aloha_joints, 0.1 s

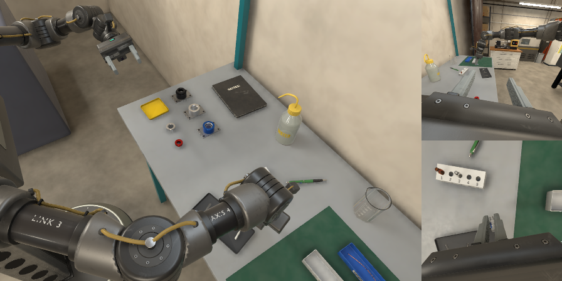R joints 82 51 -90 58 -65 2 -99, 642 -517 64, 29 8 -95, 27 -96 0, 11. L joints 49 40 -41 107 -46 27 -128, 504 69 271, -3 -100 -7, -99 4 -16, 70. Torso joints 769. Camera 342 -683 822, 33 51 -80, 85 -53 1
[0.852, 0.690, -0.712, 1.863, -0.808, 0.477, -2.240, 0.64, 1.432, 0.896, -1.564, 1.018, -1.140, 0.029, -1.722, 0.10, 0.769]

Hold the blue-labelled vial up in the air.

[0.819, 0.587, -0.735, 1.835, -0.785, 0.383, -2.121, 0.34, 1.476, 0.935, -1.513, 1.073, -1.204, 0.105, -1.697, 0.08, 0.769]
